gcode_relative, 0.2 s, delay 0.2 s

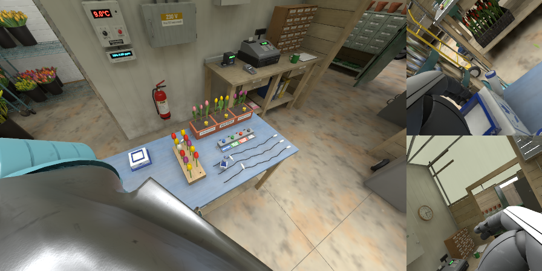R 435 -153 854, 57 79 -22, 81 -51 27, 96, tips 15 -12 123, 21 106 124, 4 106 125. L 12 355 66, 7 -2 -100, 31 95 0, 84, tips 15 3 125, 21 -101 126, 4 -91 125. Base. Head 34 49. Camera 83 44 777, 55 37 -75, 56 -83 0

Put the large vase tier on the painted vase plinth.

T2 G91 G1 X-0.3 Y0.5 Z4.4 A0.0 B0.0 C0.0 S61.0
T2 M100 (thumb) -0.3 -2.3 -0.7
T2 M100 (index) 0.4 2.6 0.3
T2 M100 (middle) -0.1 4.7 -0.3
